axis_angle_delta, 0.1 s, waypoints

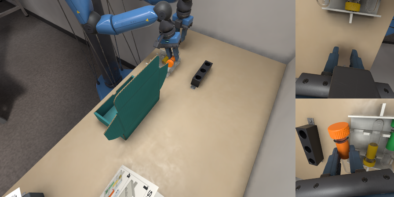R 487 -19 89, 32 7 -95, -93 -16 -32, 23. L 436 138 91, 2 1 -100, -100 8 -2, 30. Base. Camera 731 -566 617, -33 43 -84, 82 58 -3

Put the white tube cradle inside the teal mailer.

right position: -1.1 -0.3 -1.9; rotation: 0.44 0.79 -0.42 17.7; gripper: 1.0
left position: -0.4 -0.7 -0.7; rotation: 0.01 0.49 0.87 2.3
base: 0.0 0.1 0.0
